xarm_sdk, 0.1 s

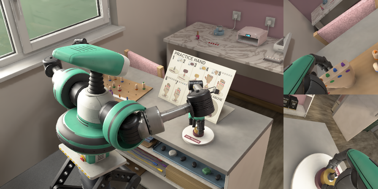R 480 -208 45, 0 1 -100, -68 -74 -1, 33, tips 15 22 124, 23 68 125, 11 71 125, -10 41 56, -22 41 52. L 478 695 100, -1 2 -100, -98 -22 1, 59, tips 14 -10 124, 24 -83 125, 6 -84 125, -10 -40 66, -21 -39 59. Base. Camera -523 -998 1037, 54 66 -52, 75 -65 -5
right.set_servo_cartesian([480.2, -208.4, 45.2, -179.5, 0.1, -42.7])
right.set_gripper_position(290)
right.move_thumb(14.6, 21.7, 124.2)
right.move_index(23.0, 68.1, 125.0)
right.move_middle(11.2, 70.8, 125.1)
right.move_ring(-10.0, 41.5, 56.5)
right.move_little(-21.7, 41.2, 51.5)
left.set_servo_cartesian([477.9, 695.4, 99.8, 179.6, 1.2, -77.2])
left.set_gripper_position(519)
left.move_thumb(14.4, -10.0, 124.2)
left.move_index(23.8, -83.4, 125.3)
left.move_middle(6.4, -83.8, 125.1)
left.move_ring(-9.9, -40.2, 65.8)
left.move_little(-21.2, -38.9, 59.4)
base.move(0.0, 0.0, 0.0)

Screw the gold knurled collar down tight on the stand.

right.set_servo_cartesian([478.6, -207.6, 44.9, -179.5, 0.3, -68.4])
right.set_gripper_position(160)
right.move_thumb(21.0, 71.6, 99.2)
right.move_index(20.0, 42.2, 115.0)
right.move_middle(5.5, 43.7, 113.1)
right.move_ring(-10.4, 42.8, 55.8)
right.move_little(-21.1, 40.6, 52.0)
left.set_servo_cartesian([477.6, 695.6, 100.1, 179.6, 1.1, -77.2])
left.set_gripper_position(520)
left.move_thumb(14.6, -10.1, 124.2)
left.move_index(23.6, -83.5, 124.9)
left.move_middle(6.3, -84.3, 125.2)
left.move_ring(-9.9, -40.4, 65.7)
left.move_little(-20.9, -38.9, 59.5)
